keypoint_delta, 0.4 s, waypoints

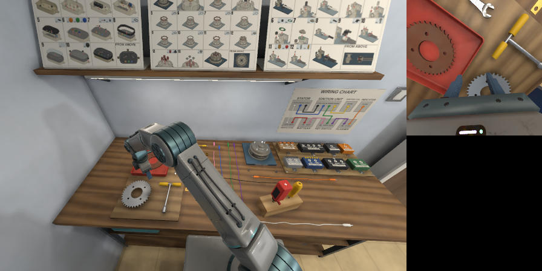R -304 678 465, 0 100 1, 58 1 -81, 56. Base. Head 2 41. Camera 760, 0 66 75, 100 0 0

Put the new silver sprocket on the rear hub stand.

R491518387490501487513499507 B500500500
